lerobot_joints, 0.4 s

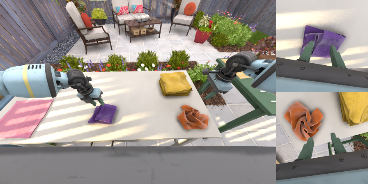R joints 108 66 -93 99 -88 81 -55, 485 -383 940, 1 9 -100, 100 -5 1, 46. L joints 116 50 -117 106 -88 61 51, 462 240 868, -1 -14 -99, -5 -99 14, 44. Torso joints 453. Base. Head 0 52. Camera 161 0 1361, 62 0 -78, 0 -100 0
{"right_j1.pos": 107.9, "right_j2.pos": 65.9, "right_j3.pos": -93.3, "right_j4.pos": 99.0, "right_j5.pos": -88.2, "right_j6.pos": 81.0, "right_j7.pos": -54.5, "right_grip.pos": 42, "left_j1.pos": 115.7, "left_j2.pos": 49.7, "left_j3.pos": -116.8, "left_j4.pos": 106.3, "left_j5.pos": -88.1, "left_j6.pos": 60.6, "left_j7.pos": 51.2, "left_grip.pos": 40, "t1.pos": 452.8, "forward.pos": 0.0, "left.pos": 0.0, "turn_left.pos": 0.0, "pan.pos": -0.1, "tilt.pos": 51.5}

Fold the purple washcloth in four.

{"right_j1.pos": 107.9, "right_j2.pos": 65.9, "right_j3.pos": -93.3, "right_j4.pos": 99.0, "right_j5.pos": -88.2, "right_j6.pos": 81.0, "right_j7.pos": -54.5, "right_grip.pos": 42, "left_j1.pos": 115.0, "left_j2.pos": 43.3, "left_j3.pos": -119.0, "left_j4.pos": 104.4, "left_j5.pos": -93.3, "left_j6.pos": 63.5, "left_j7.pos": 57.9, "left_grip.pos": 40, "t1.pos": 452.8, "forward.pos": 0.0, "left.pos": 0.0, "turn_left.pos": 0.0, "pan.pos": 0.1, "tilt.pos": 51.5}
